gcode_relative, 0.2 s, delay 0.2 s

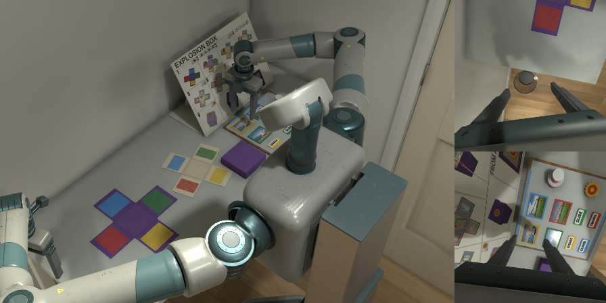R 547 -415 77, -1 0 -100, -100 -9 1, 72. L 556 466 119, 0 0 -100, -94 -35 0, 110. Base. Camera -356 746 1431, 44 -52 -73, -77 -64 0

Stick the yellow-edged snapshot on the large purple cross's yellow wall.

T1 G91 G1 X0.2 Y0.2 Z-1.7 A-0.4 B0.1 C-0.4 S71.8
